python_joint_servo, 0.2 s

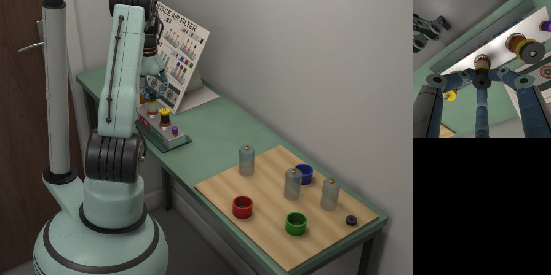R joints -53 29 97 -7 50 31, 299 411 970, -1 -1 -100, 89 45 -2, 23, tips 0 -20 146, 16 9 146, -18 10 146. Torso joints 283. Base. Camera -465 -1045 1991, 45 67 -59, 83 -56 -1
arm.servo_j([-0.925, 0.511, 1.693, -0.129, 0.878, 0.536])
arm.gripper.move(0.023)
arm.move_thumb(0.000, -0.020, 0.146)
arm.move_index(0.016, 0.009, 0.146)
arm.move_middle(-0.018, 0.010, 0.146)
torso.move(0.283)
base.move(0.000, 0.000, 0.000)

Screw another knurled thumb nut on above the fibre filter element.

arm.servo_j([-0.923, 0.508, 1.702, -0.125, 0.860, 1.011])
arm.gripper.move(0.008)
arm.move_thumb(0.000, -0.007, 0.141)
arm.move_index(0.000, 0.002, 0.138)
arm.move_middle(-0.002, 0.001, 0.137)
